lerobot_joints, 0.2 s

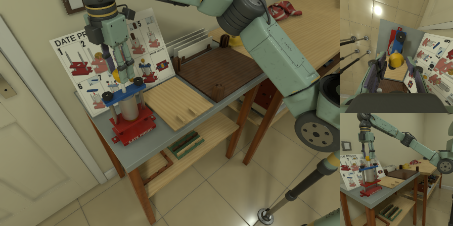R joints 15 122 -81 67 -63 109 147, 729 224 259, 0 0 -100, 100 2 0, 50. Torso joints 607. Base. Camera 331 482 575, 44 -51 -74, -78 -62 -4
{"j1.pos": 15.2, "j2.pos": 122.0, "j3.pos": -81.2, "j4.pos": 66.5, "j5.pos": -62.6, "j6.pos": 109.1, "j7.pos": 147.5, "grip.pos": 42, "t1.pos": 607.4, "forward.pos": 0.0, "left.pos": 0.0, "turn_left.pos": 0.0}

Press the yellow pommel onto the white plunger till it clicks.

{"j1.pos": 16.3, "j2.pos": 123.8, "j3.pos": -79.2, "j4.pos": 66.2, "j5.pos": -61.3, "j6.pos": 111.3, "j7.pos": 147.6, "grip.pos": 42, "t1.pos": 607.4, "forward.pos": 0.0, "left.pos": -0.1, "turn_left.pos": 0.0}
